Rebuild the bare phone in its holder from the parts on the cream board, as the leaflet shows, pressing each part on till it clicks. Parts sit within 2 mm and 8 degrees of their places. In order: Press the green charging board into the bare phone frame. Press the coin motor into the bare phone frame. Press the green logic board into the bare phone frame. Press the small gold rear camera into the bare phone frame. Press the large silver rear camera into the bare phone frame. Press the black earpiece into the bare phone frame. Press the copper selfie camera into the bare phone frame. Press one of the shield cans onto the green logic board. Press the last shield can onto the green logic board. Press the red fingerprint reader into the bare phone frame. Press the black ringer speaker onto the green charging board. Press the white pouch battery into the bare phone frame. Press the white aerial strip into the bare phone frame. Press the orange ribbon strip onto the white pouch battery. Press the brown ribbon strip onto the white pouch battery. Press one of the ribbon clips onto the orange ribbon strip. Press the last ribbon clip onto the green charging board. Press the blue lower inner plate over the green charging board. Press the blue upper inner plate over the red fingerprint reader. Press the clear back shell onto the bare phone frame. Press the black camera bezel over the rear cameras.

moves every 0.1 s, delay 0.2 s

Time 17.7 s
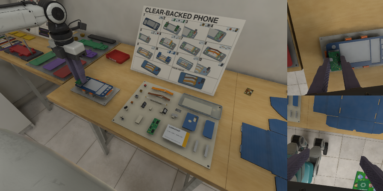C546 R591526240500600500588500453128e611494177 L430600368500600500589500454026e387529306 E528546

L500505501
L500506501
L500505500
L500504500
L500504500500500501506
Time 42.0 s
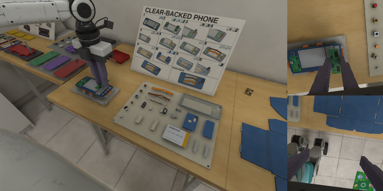C546 R591526240500600500588500453128e611494177 L456596357500600500588500452023e395523312 E528546

L499507501
L500503500
hold
hold
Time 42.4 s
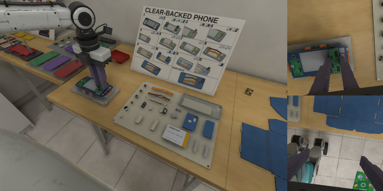C546 R591526240500600500588500453128e611494177 L455600358500600500588500452023e395524313 E528546

L500503499
L499505499
L499506500
L500505500
L500504500
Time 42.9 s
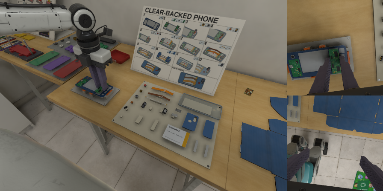C546 R591526240500600500588500453128e611494177 L455602358500600500588500453023e395525313 E528546

L500504500500500500510
L500503500500500500505
hold
hold
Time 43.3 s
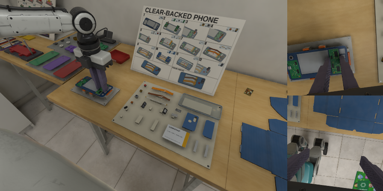C546 R591526240500600500588500453128e611494177 L455603358500600500588500453023e395525313 E528546

hold
hold
hold
hold
